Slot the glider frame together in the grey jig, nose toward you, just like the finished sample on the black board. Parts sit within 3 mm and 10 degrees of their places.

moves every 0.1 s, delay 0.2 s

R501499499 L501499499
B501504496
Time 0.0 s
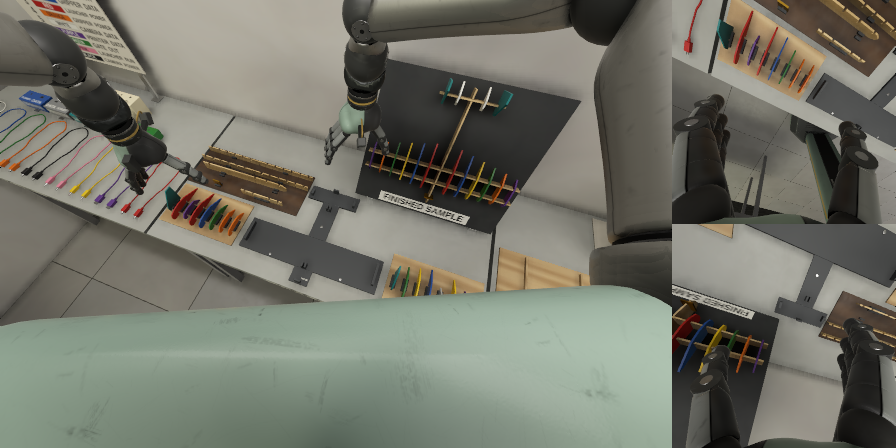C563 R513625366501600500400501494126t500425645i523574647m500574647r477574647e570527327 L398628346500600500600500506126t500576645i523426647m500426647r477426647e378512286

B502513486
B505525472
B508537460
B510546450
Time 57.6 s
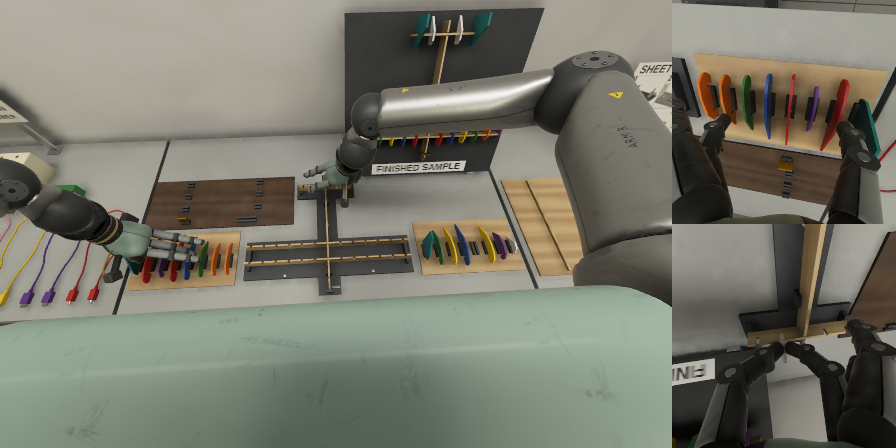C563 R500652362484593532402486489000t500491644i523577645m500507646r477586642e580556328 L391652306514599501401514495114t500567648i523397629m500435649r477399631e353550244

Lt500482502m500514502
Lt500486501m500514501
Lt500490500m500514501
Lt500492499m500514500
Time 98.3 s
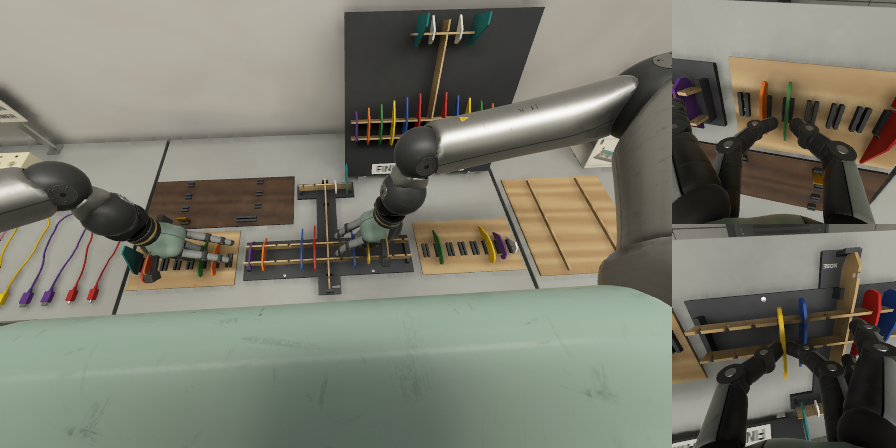C563 R520650313486599499401486494000t500491644i523579644m500507646r477578645e598553321 L407655307514599502401514495012t500515645i523397629m500486647r477398629e355550256

R501503499 L501503500
R501504498501500499500 L501504500
R501504499 L501504499
R501505499 L501505498
R501505499 L501505498
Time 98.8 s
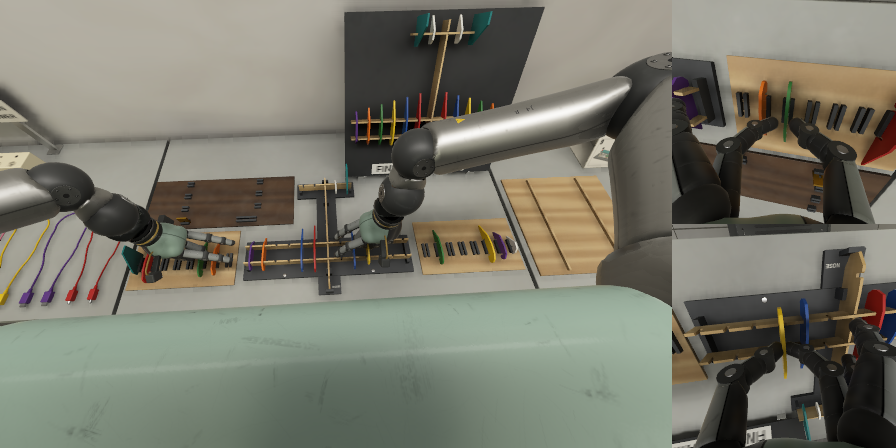C563 R520651313488599500401488494000t500491644i523579644m500507646r477578645e597554322 L408657307514599502401514495012t500515645i523397629m500486647r477398629e355551257

R501505498 L501505499
R501505499 L501505500
R501505499 L501505499
R501505500 L501503499
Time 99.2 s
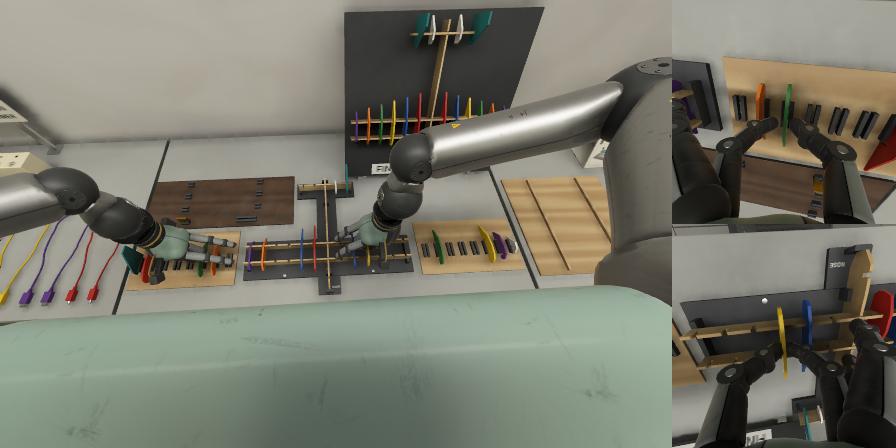C563 R520654313488599500401488494000t500491644i523579644m500507646r477578645e596555322 L408660307514599502401514495012t500515645i523397629m500486647r477398629e356551258

R501505500 L501502499
R501505499 L501501499
R501505499 L501501499
R501503499
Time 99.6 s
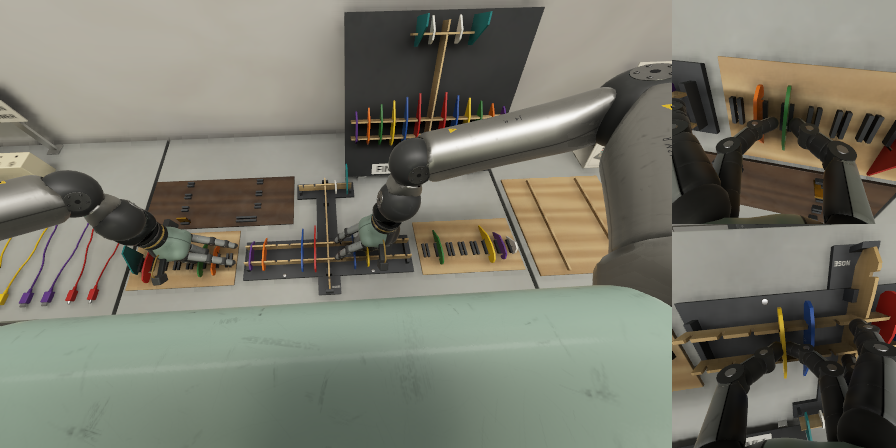C563 R520656313488599500401488494000t500491644i523579644m500507646r477578645e596557321 L408662307514599501401514495012t500515645i523397629m500486647r477398629e356552258

hold
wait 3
L501498500
L502498500
hold
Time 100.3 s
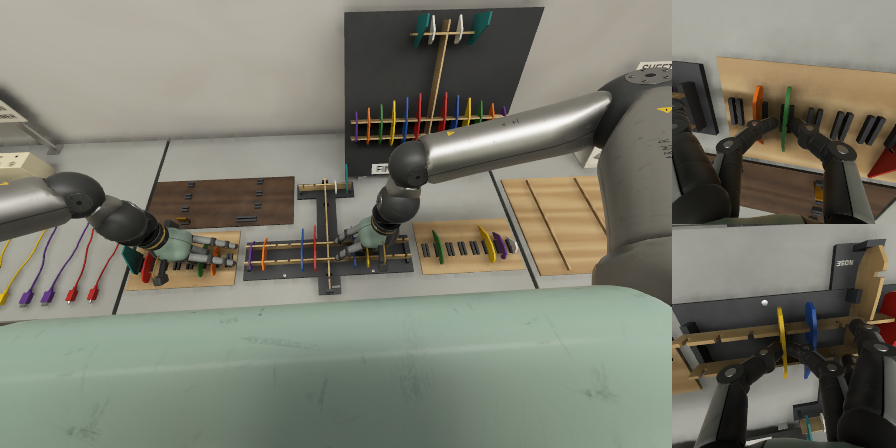C563 R520657313488599500401488494000t500492644i523579644m500507646r477578645e596558321 L408662307514599502401514495012t500515645i523397629m500486647r477398629e356552258

hold
hold
Rt500510495m500483492 L499500499t500496500m500503500
R501499499t500501500m500499500 Lt500494500m500505500
Rt500499500m500501500 L499499498m500505500
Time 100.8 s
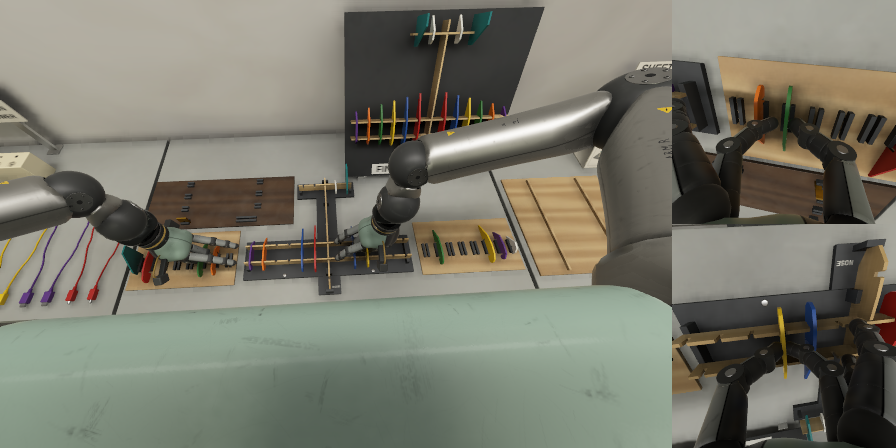C563 R520657313488599500401488494000t500491644i523579644m500507646r477578645e596558321 L408662307514599502401514495011t500515645i523397629m500486647r477398629e356552259

Lt500494500m500505500
Rt500499499m500500499 Lt500495500m500505500
Rm500500499 L501499500t500498499m500502499
Rt500496500m500503500 Lt500492495i500503503m500514493r500503502
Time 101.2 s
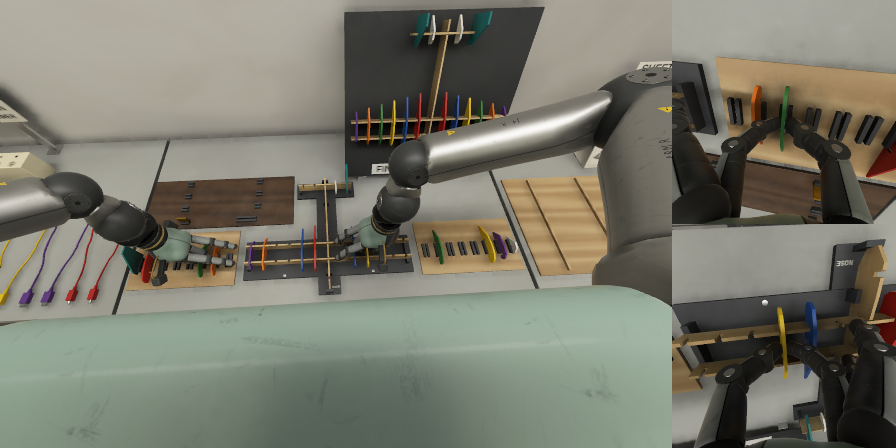C563 R520657313488599500401488494002t500490644i523579644m500509647r477578645e596558321 L407662307514599502401514495001t500509646i523397629m500490647r477398629e356552258

R500498499t500495500m500503500 L501498500t500484491i500506505m500525485r500506505
R501490499t500497500 L501488499t500479488i500506505m500531480r500506505
R503483499i500511494m500502500r500512494 L502479499i500506505m500530481r500506505
R511485500t500499501i500514492m500502500r500518489 L510479499i500506505r500506505
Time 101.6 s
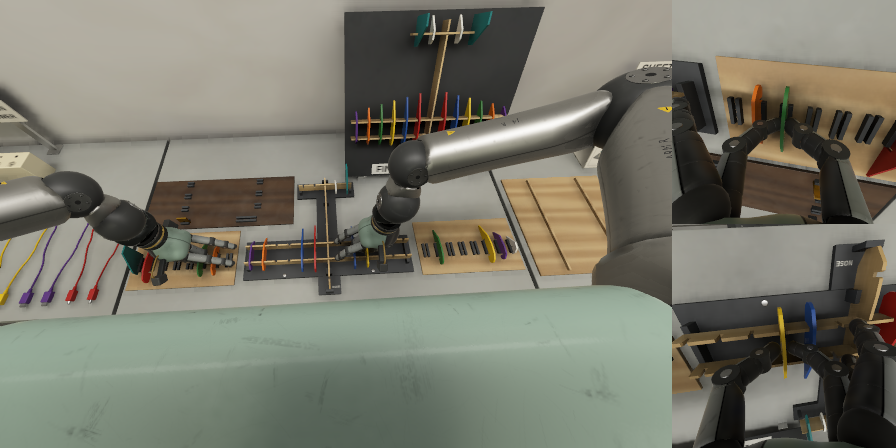C563 R520655313488599500401488494008t500486644i523579644m500512646r477578645e597556321 L407660307514599502401514495000t500508644i523402633m500492646r477402633e355551257

R523492501i500517489r500517489e521489489 L520484500i500507505r500507505
R536497502i500514491r500513490 L533487501i500507505r500507504
R545499502i500510493r500509493 L544487502r500507504e512494538
R549500501499500501500i500506496 L550488502i500505503r500507504
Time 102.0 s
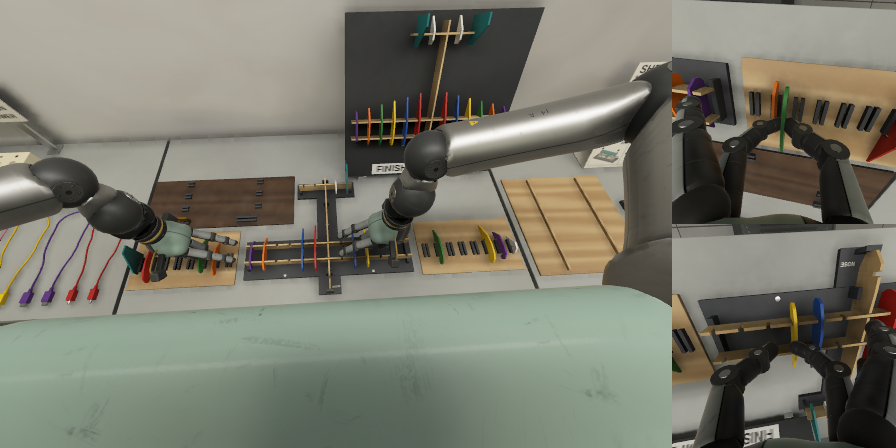C563 R529651313488599500401488494011t500485645i523596634m500514646r477596634e606552316 L415653308514599502401514495000t500507644i523410639m500492646r477410639e357550261

R549501502i500502498 L551489502r500507504
R549503502r500501499 L551492501r500507504
R548504501 L550493502i500503501r500506503
R546505502 L549496502e535500548
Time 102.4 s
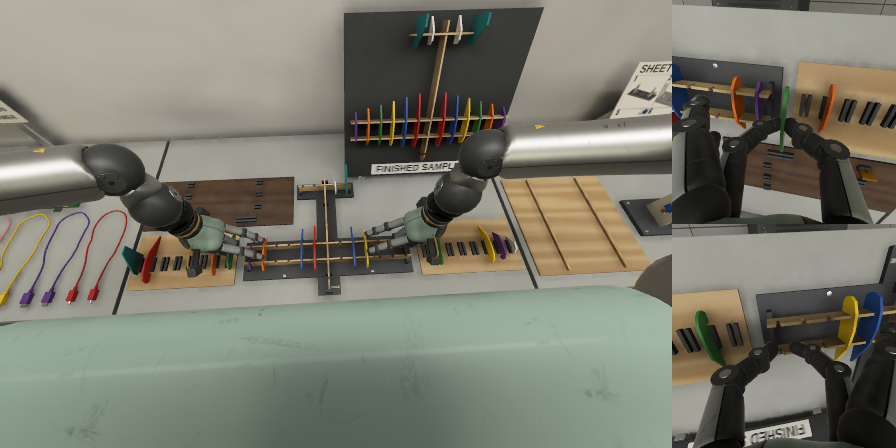C563 R550652314487599499401487494011t500485645i523602630m500514646r477602630e625551299 L437649309514599502401514495000t500507644i523414642m500492646r477418643e364549281

R543506502500500500500e522497465 L547499502i500503502
R533506501 L535504501i500505502
R523506501 L523508500
R510504500 L510506499i500502501r500501500
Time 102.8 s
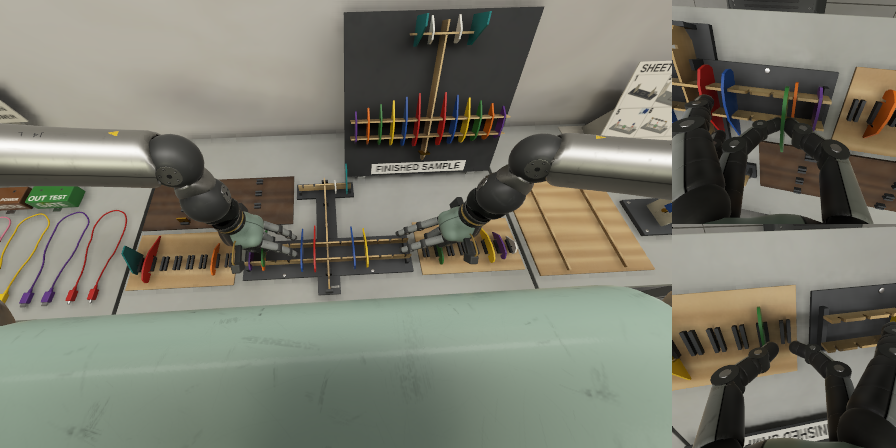C563 R568655315486599499401486494011t500485645i523602629m500514646r477602629e635551283 L456649310514599501401514495000t500507644i523418644m500492646r477422645e379550299

Li500502501
hold
hold
hold
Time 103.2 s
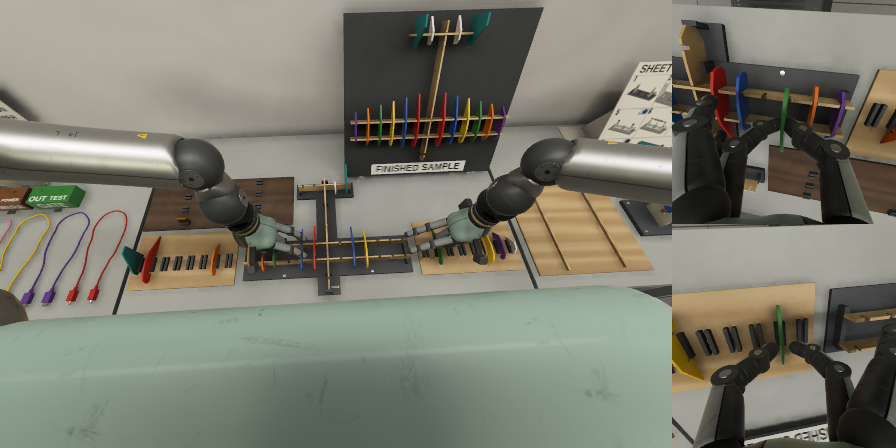C563 R571656315486599499401486494011t500485645i523602629m500514646r477603629e636551281 L459650310514599501401514495000t500507644i523422645m500492646r477423645e381551302

R500499499
R499499499 L499500499
L498500499
hold
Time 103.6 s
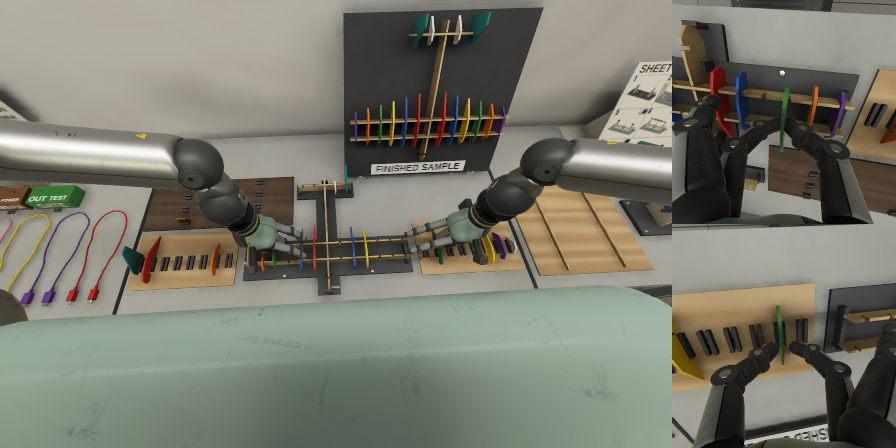C563 R571656315487599499401486494011t500485645i523602629m500514646r477603629e636551281 L459650310514599501401514495000t500507644i523422645m500492646r477423645e381551301

R499499499
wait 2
R500500498 L499501499500500501500
R499502498 L500503499501500502500
R499504499500500501500 L500505499
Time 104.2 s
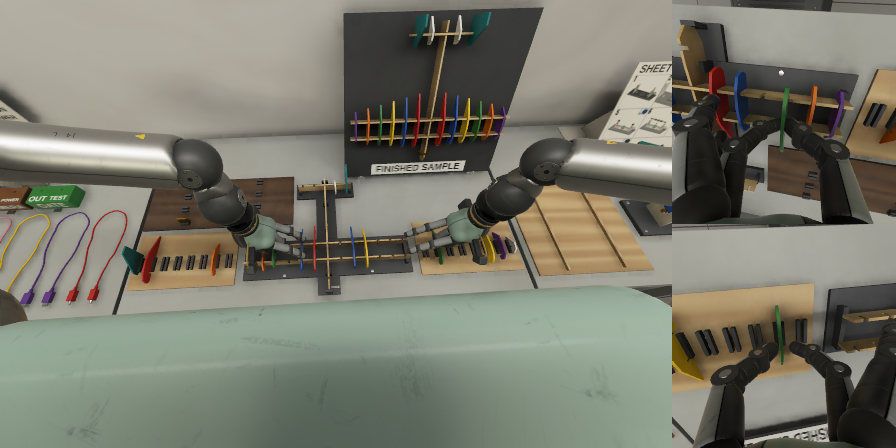C563 R571656315487599499401486494011t500485645i523602629m500514646r477603629e636551281 L459650310514599501401514495000t500507644i523422645m500492646r477423645e381551302

R500505499 L500505499
R500505498 L499505499
R500505499 L499505498
R500505500 L499505499
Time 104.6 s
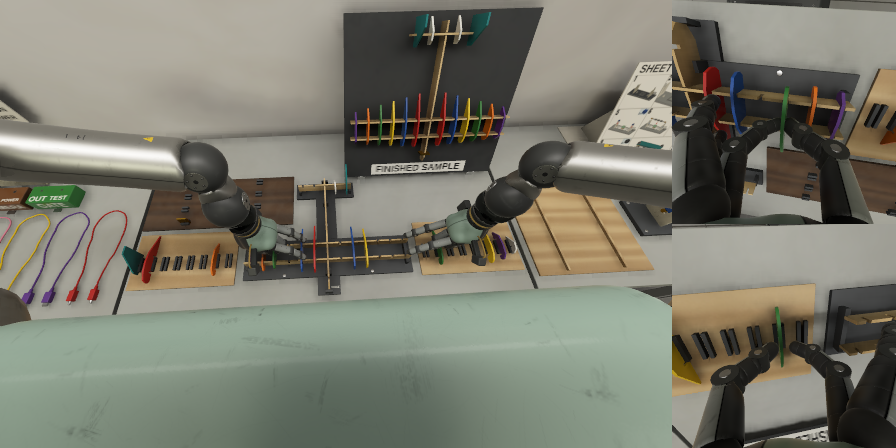C563 R571658315486599498401486494011t500485645i523602629m500514646r477603629e636552281 L459653310512599502401513495000t500507644i523422645m500492646r477423645e382553302

R499505499 L499505499
R499505499 L500505499
R500504499 L500505499
R500502499 L500505499
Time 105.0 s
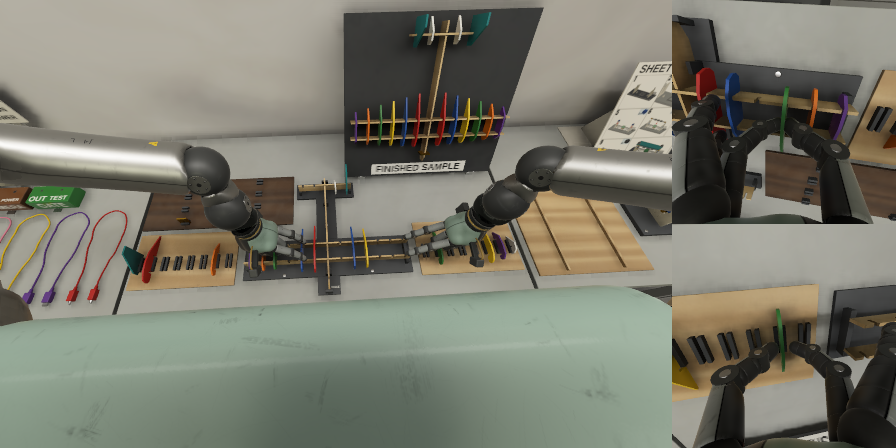C563 R571661315486599498401486494011t500485645i523602629m500514646r477603629e635553282 L459655310512599502401512495000t500507644i523422645m500492646r477423645e383554302

R499501499 L499505499
L499505499
hold
hold
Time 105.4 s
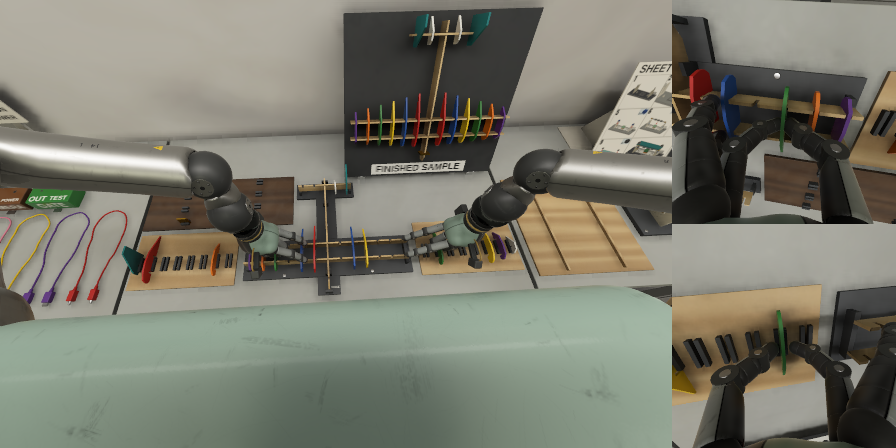C563 R571662315486599498401486494011t500485645i523602629m500514646r477603629e635553282 L459658310512599502401513495000t500507644i523422645m500492646r477422645e383556302

R501500500t500502500m500499500 Lt500485492m500524487
Rt500505500m500495500 L499500499t500495498m500509497
Lt500501500i500499500m500500501
Rt500505500m500495500 Li500499500m500499500
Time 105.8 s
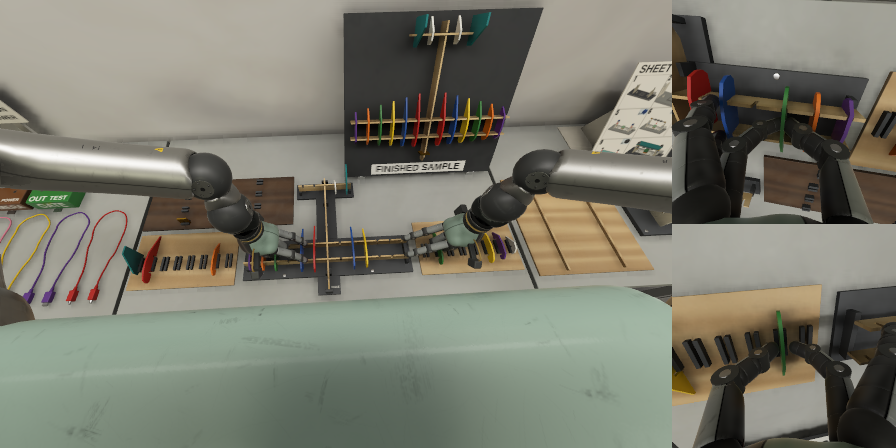C563 R571663315486599498401486494010t500485645i523602629m500513646r477603629e635553282 L459658310513599502401513495000t500507644i523422645m500492646r477422645e382556302

Rt500505500m500495500 L500500499t500501500i500501500
Rt500503500m500495500 Li500501500m500500499
Rt500507497i500498502m500489495r500498502 Lt500503500m500498499
R500498499t500514492i500494505m500477487r500495505 L499498499t500504499m500497499
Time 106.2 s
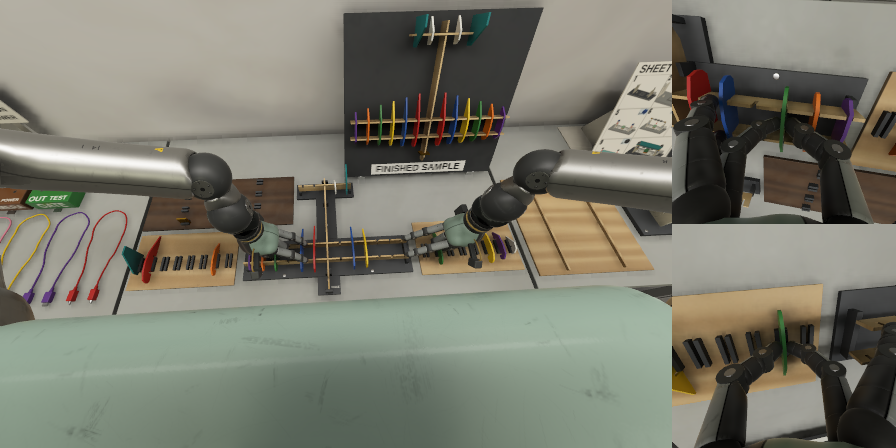C563 R571663315486599498401486494001t500490645i523602629m500509647r477603629e635553282 L459658310513599502401513495002t500510645i523421645m500490646r477422645e383556302

R498489499t500521487m500469479r500494505 L499490499
R493478499t500520488i500494505m500470480r500494505 L497482499t500502500m500499500
R480474498t500521489i500494505m500469481r500494505 L487483499t500502501i500491496r500491495
R468476497t500520489i500493505r500494505 L475489498t500502501i500484491m500499501r500483491
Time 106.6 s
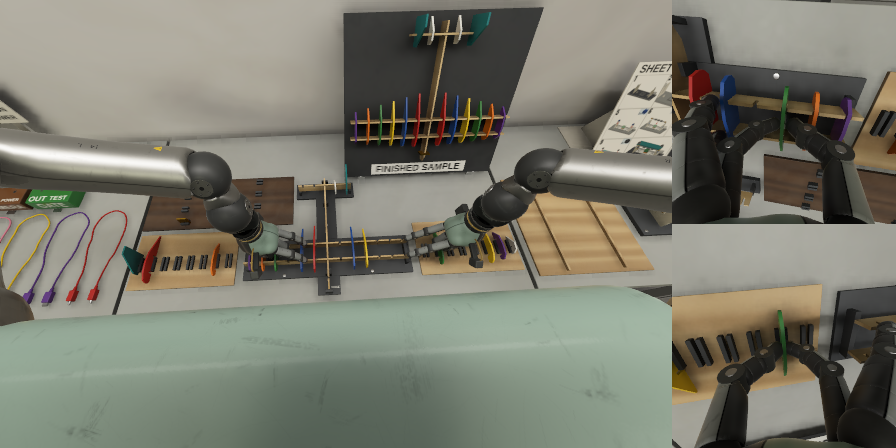C563 R570659315485599499401485494000t500492644i523597634m500507646r477598633e635552281 L458655310513599502401513495007t500513644i523421645m500487645r477422645e382554302

R458481497i500493505r500493505e480495535 L462495497500500499500i500485491
R454487497e473494542 L453499497i500489492r500488492
R453492497i500495503m500469480 L450502496499500499500t500501500i500490492r500491493e467496454
R454495497i500497502r500498501 L451504497r500492494e473496456
